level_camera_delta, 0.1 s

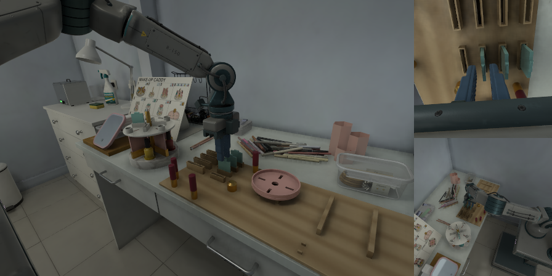R 31 273 535, 0 100 0, 65 0 76, 18. Base. Camera 349, -2 37 93, 100 7 0

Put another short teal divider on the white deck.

R501524499500500500500
